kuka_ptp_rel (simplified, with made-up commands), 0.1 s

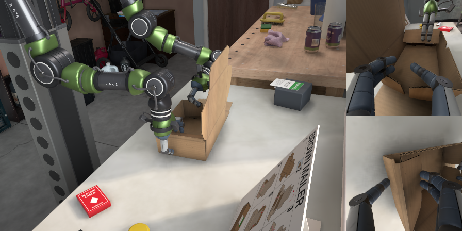R joints -6 8 83 -8 -91 -84, 509 -117 49, 0 53 -85, 0 85 53, 62, tips 0 -39 145, 12 40 147, -12 41 147. L joints 12 18 50 56 -109 -32, 539 97 83, 36 -88 -31, -93 -31 -21, 30, tips 0 21 142, 12 -25 145, -12 -27 145. Torso joints 735. Base. Camera 884 -858 607, -39 78 -49, 91 40 -8

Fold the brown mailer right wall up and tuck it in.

R: PTP_REL {A1 0.00, A2 -0.04, A3 0.07, A4 0.00, A5 -0.02, A6 0.00}
R: GRIP(61.1)
L: PTP_REL {A1 -0.01, A2 -0.21, A3 0.30, A4 0.03, A5 -0.04, A6 0.08}
L: GRIP(4.6)
L: SET_thumb({thumb_x 0.0, thumb_y 3.9, thumb_z 2.0})
L: SET_index({index_x 0.0, index_y -2.4, index_z 1.3})
L: SET_middle({middle_x 0.0, middle_y -2.4, middle_z 1.4})
